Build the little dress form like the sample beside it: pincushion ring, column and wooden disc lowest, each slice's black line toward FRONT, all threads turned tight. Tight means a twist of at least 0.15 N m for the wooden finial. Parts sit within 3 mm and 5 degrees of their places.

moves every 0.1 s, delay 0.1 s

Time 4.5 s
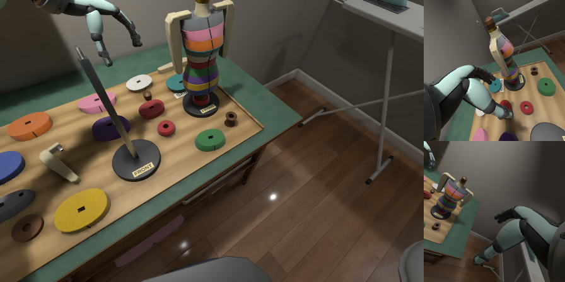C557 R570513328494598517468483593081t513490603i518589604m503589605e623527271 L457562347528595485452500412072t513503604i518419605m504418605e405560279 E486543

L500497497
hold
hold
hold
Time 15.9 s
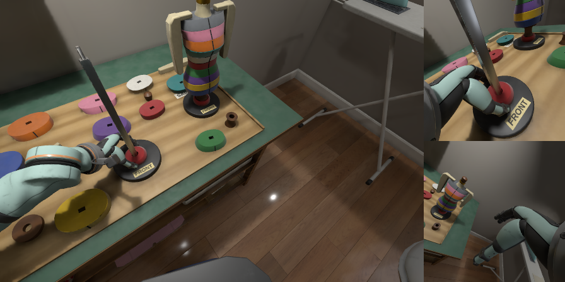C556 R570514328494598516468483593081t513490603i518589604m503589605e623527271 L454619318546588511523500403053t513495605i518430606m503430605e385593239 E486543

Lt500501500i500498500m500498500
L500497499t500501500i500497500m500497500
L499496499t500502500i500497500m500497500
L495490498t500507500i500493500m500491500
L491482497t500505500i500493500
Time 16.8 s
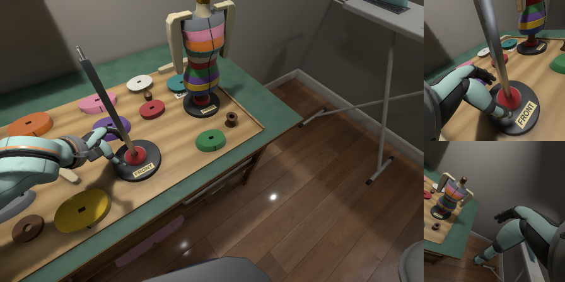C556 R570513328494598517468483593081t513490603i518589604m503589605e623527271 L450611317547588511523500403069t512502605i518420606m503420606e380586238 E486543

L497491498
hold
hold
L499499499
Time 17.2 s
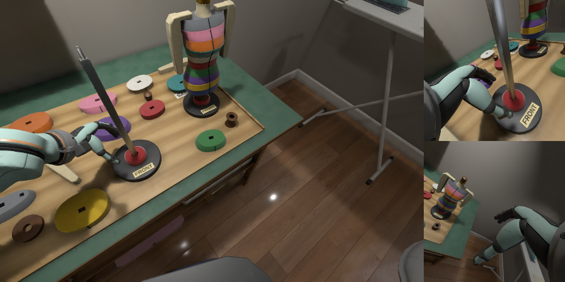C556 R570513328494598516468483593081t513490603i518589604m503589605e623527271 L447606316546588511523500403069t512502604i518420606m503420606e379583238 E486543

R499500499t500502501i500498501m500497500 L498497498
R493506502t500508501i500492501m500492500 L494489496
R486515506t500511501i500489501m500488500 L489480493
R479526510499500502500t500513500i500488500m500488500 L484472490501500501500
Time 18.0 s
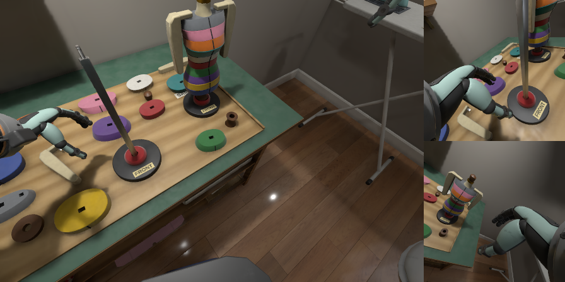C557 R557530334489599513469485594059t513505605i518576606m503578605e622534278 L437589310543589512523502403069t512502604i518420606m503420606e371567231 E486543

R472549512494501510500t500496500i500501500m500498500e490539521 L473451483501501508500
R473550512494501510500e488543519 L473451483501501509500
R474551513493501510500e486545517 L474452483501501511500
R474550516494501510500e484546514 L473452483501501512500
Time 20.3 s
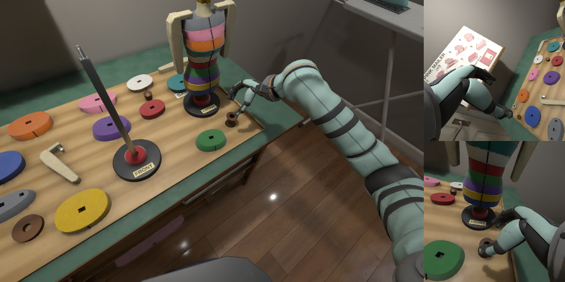C557 R523605355452587489477500597054t513506605i518573606m503573605e600593288 L392513285498598517514517403069t512502604i518420606m503420606e373523204 E486543

hold
hold
R500508499
R500518500500500501500
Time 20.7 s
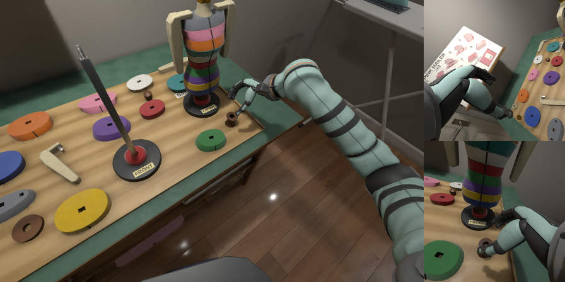C557 R523605355452587489477500597054t513506605i518573606m503573605e600593288 L392513285498598517514517403069t512502604i518420606m503420606e373522204 E486543

R500525500
R500526500
R501521499
R501514499
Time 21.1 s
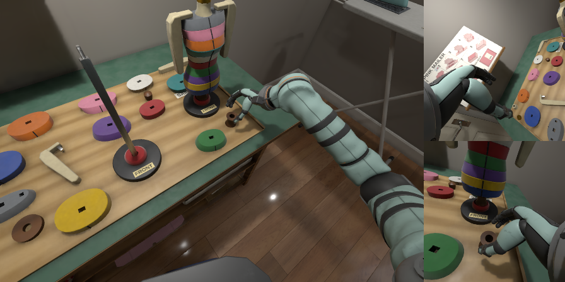C557 R523615355451586488477500597054t513506605i518573606m503573605e598597284 L392513285498598517514517403069t512502604i518420606m503420606e373522204 E486543

R501507499
hold
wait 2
R500499499t500503500i500497500m500495500
hold
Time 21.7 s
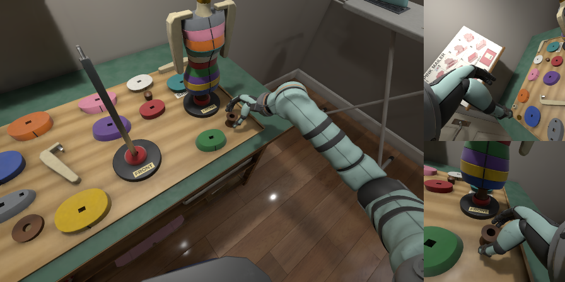C557 R523619355451586489477500597054t513506605i518573606m503573605e598599283 L392513285498598517514517403069t512502604i518420606m503420606e373522204 E486543

R500499500t500503500i500497500m500495500
R500499500t500503500i500496500m500495500
Rt500503500i500496500m500495500
Rt500504500i500495500m500495500
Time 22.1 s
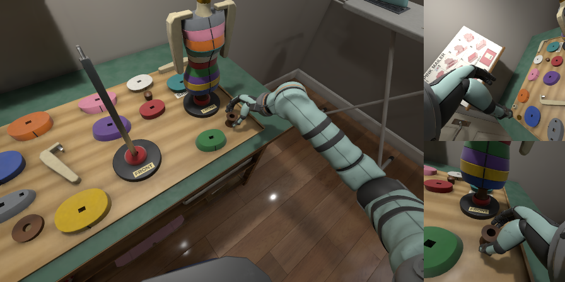C557 R523620356451586489477500597046t513509605i518569606m504567605e597599283 L392513285498598517514517403069t512502604i518420606m503420606e373522204 E486543

Ri500495500m500495500 L501499498
Rt500504500i500494500m500495500
Rt500504500i500494500m500495500
Rt500505500i500493500m500495500
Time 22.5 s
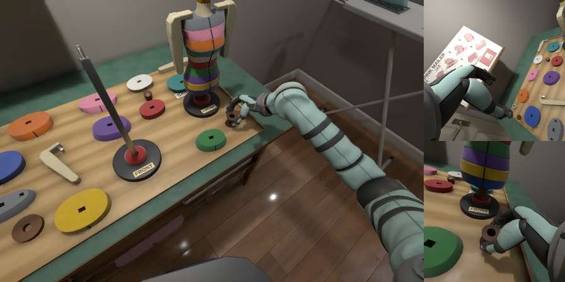C557 R523620356451586489477500597036t513513605i518563606m504561605e597599283 L392514285498598517514517403069t512502604i518420606m503420606e373523204 E486543

Rt500505500i500493500m500495500
Rt500505500i500493500m500495500
Rt500506500i500493500m500495500
Rt500503499i500497499m500499499
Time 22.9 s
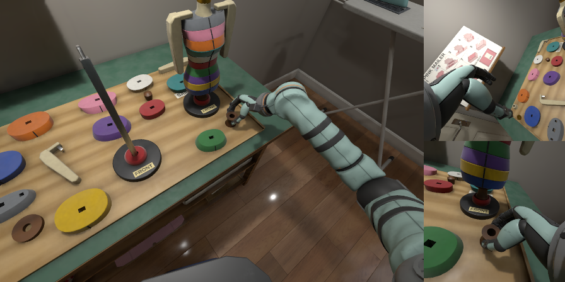C557 R523620356451586489477500597025t513517605i518556606m504555605e597599283 L392514285498598517514517403069t512502604i518420606m503420606e373523204 E486543

Rt500508498i500495498m500499499
Rt501514497i500492497m500497498
Rt501516496i499491497m500495498
Rt501512498i499493498m500496499
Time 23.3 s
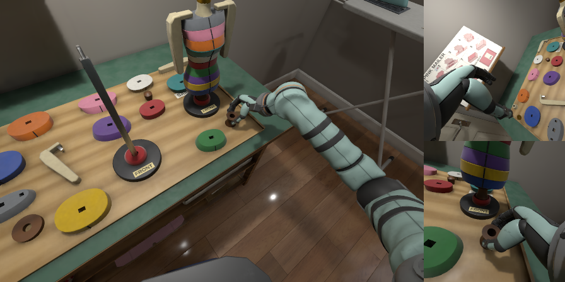C557 R523620356451586489477500597022t513519605i518553605m504554605e597599283 L392514285498598517514517403069t512502604i518420606m503420606e373523204 E486543

Rt501510498i499494498m500497499
hold
hold
R501487499i500493498
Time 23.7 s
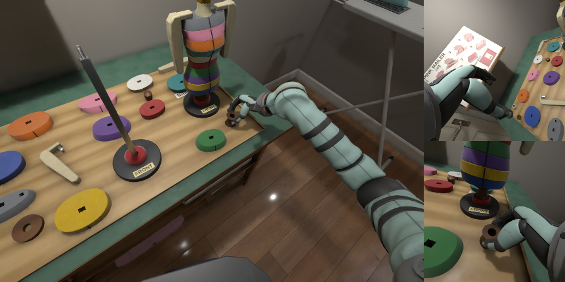C557 R523620356451586489477500597022t513519605i517554605m503554605e597599283 L392514285498598517514517403069t512502604i518420606m503420606e373523204 E486543

R500475498e501492508
R497464497e500487512
R493456495500498500500e500481517
R485451490500496500500e498477522
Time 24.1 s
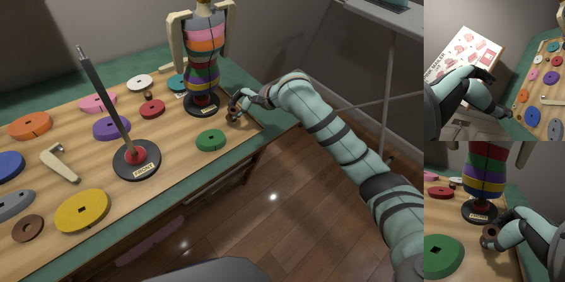C557 R522611355451586489477500597022t513519605i518554605m503554605e598596286 L392514285498598517514517403069t512502604i518420606m503420606e373523204 E486543

R478450486500495500500t500511498i500492498e494476525
R473450484500495500500t500513497m500496499e489475526
R470452482499495500500t501514496i499491497e484474526
R468453481500495500500e481473526
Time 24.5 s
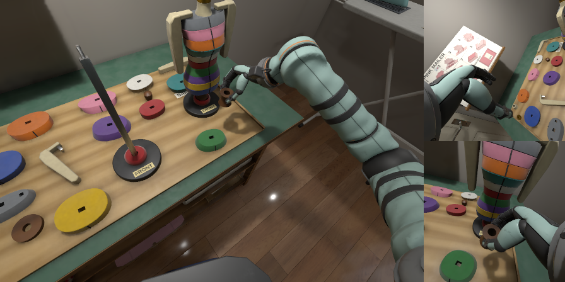C557 R513589350452587486471500596022t513519605i518553606m503554605e596585296 L392514285498598517514517403069t512502604i518420606m503420606e373523204 E486543

R467455480500494500500m501495498e478473526
R466456479500494501500t501513497e475472525
R466457480500495501500e472470523
R465457480500495500500e469468520
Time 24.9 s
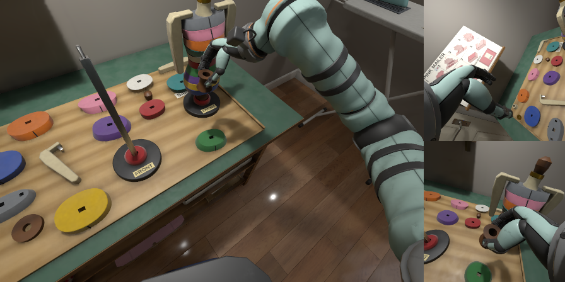C557 R499570341454587482463500593021t513520604i517553605m504554605e587573307 L392513285498598517514517403069t512502604i518420606m503420606e373522204 E486543

R465457479499495500500e466467518
R464457479500495501500e465468515
R464459479500495501500e463468512
R464459479500495501500e462467508
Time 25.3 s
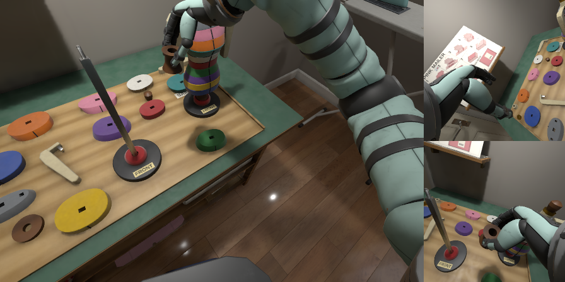C557 R482552333456587478456500590021t513520604i517553605m504554605e573558316 L392514285498598517515517403069t512502604i518420606m503420606e373523204 E486543

R464459480500495501500e461468504
R464462480500494500500e460470501
R465466480500494500500
R469477483500494501500
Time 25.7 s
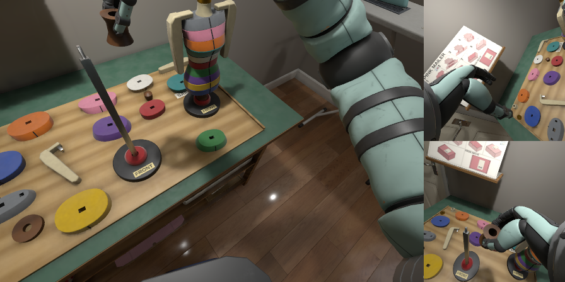C557 R466535324458587474449501586021t513520604i517553605m504554605e556542318 L392513285498598517515517403069t512502604i518420606m503420606e373523204 E486543

R476488486501494501500
R487501492501496501500
R497508496t499509499i500494499m500497499
R502507499
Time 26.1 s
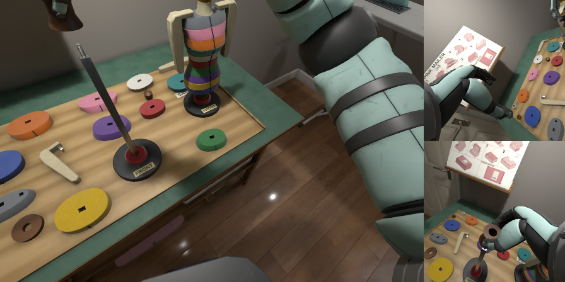C557 R455529318460587471442500582021t513520604i517553605m504554605e546537316 L392513285498598517514517403069t512502604i518420606m503420606e374522204 E486543

R502502500500500501500i500494498
hold
R501498498
hold
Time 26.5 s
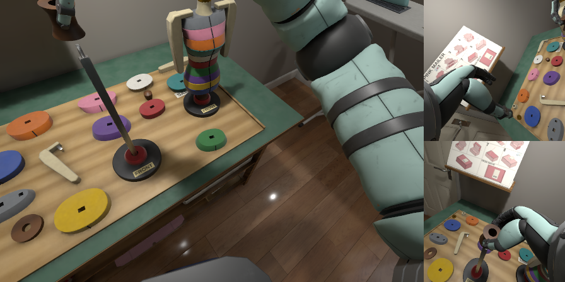C557 R455532318459587471442500581022t512519605i518553605m504554605e546539316 L392513285498598517514517403069t512502604i518420606m503420606e373522203 E486543

R502500499502500497500
R502501499503500494500
R501501498503500494500
R500501498503500495500
